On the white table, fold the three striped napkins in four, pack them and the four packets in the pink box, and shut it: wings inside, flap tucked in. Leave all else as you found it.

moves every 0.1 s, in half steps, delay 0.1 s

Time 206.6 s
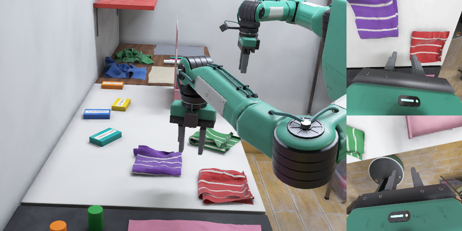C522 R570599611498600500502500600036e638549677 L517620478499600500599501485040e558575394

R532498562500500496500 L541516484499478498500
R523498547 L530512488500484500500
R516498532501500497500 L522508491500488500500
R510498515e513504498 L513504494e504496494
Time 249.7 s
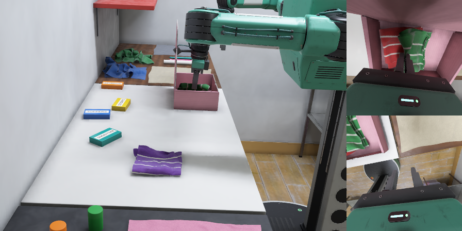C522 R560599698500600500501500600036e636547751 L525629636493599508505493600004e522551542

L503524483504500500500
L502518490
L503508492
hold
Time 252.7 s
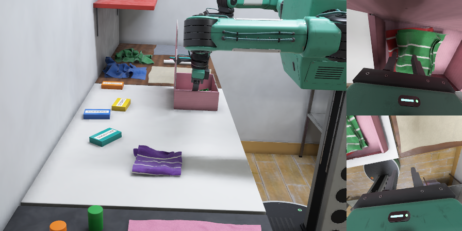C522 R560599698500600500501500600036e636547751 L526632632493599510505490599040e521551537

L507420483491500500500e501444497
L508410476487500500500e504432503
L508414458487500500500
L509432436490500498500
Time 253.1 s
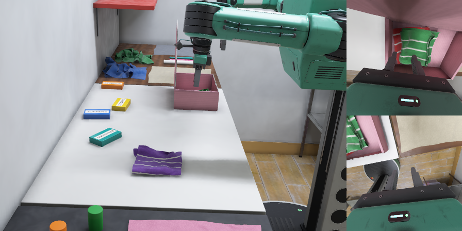C522 R560599698500600500501500600036e636547751 L526617629493600504505496600040e522541536

L508450416
L507468405
L505480402e509482409
L505488400
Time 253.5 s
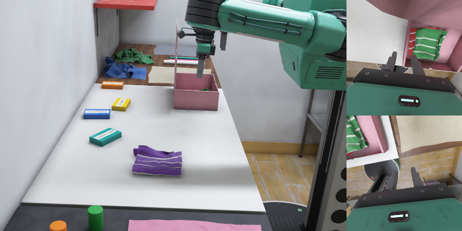C522 R560599698500600500501500600036e636547751 L528606610493600500505500600040e523533516

L503494401499498498500
L497498399498498496500
L493500399498498496500
L489502401500496496500e535502403
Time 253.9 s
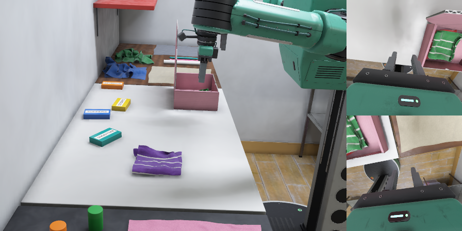C522 R560599698500600500501500600036e636547751 L528605591494600500504500600040e526533500

L485502401500496496500e540500409
L483500401500498496500
L481502402498498496500
L481504402498496496500
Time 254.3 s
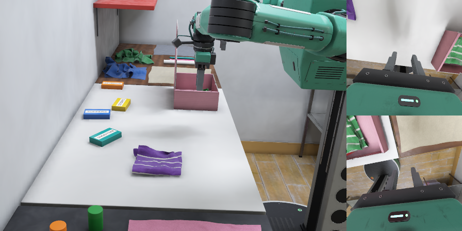C522 R560599698500600500501500600036e637547751 L524605570497600500502500600040e535534479

L479504403500496496500
L478504404e556508428
L474506406e555508435
L470508406500500500500e554514442
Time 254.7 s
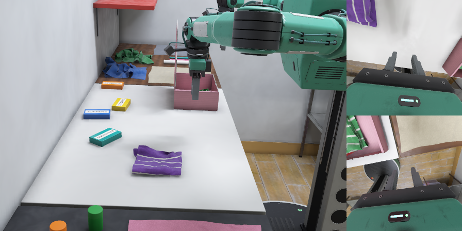C522 R560599698500600500501500600036e637547751 L519606549500600501500500600040e547536462

L466510408503500501500e556514446
L464512408e551512455
L463514411
L463520411500500500500
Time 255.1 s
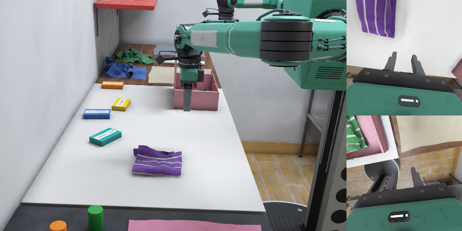C522 R560599698500600500501500600036e637547751 L512609529500600502500498600040e559539449

L461522410502500499500
L462524412503500501500
L465528415e527510482
L468532416501500502500
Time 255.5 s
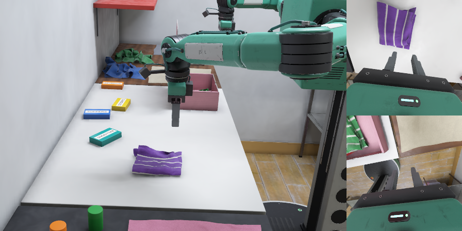C522 R560599698500600500501500600036e637547751 L503614511501600504500496600040e567543443

L475532430
L484536443
L490532461
L495524476
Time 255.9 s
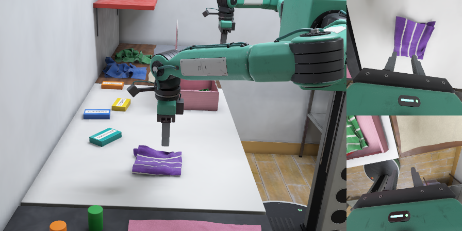C522 R560599698500600500501500600036e636548751 L497621495500600504500496600040e571546440

L499512489
hold
L502498499
hold
L500498500
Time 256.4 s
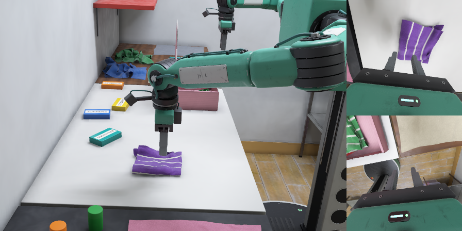C522 R560599698500600500501500600036e636548751 L496625492500600504500496600040e572547440

L497504499
L495512498
L492520497
L489528496
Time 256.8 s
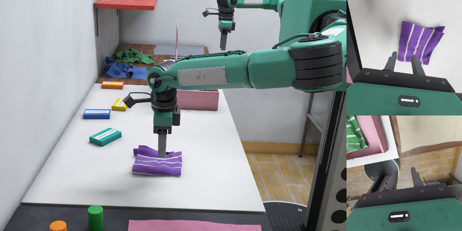C522 R560599698500600500501500600036e636548751 L495627491500600504500496600040e570548441

L491538495
L493544495e483510511
L494542496e485508510
L497536499
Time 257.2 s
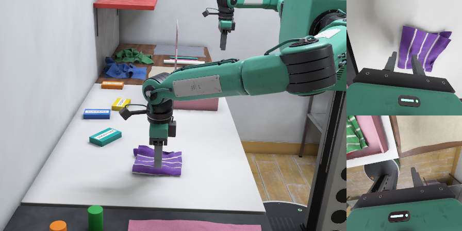C522 R560599698500600500501500600036e636547751 L493635491500600504500496600040e568550442

L502526499
L502516499
hold
hold
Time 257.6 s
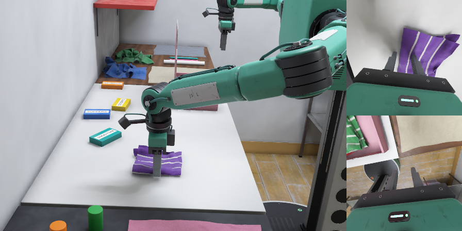C522 R560599698500600500501500600036e637547751 L492641491500600504500496600040e567552443

L502498499
hold
L502500499
L503502501
L503504501
L503504501
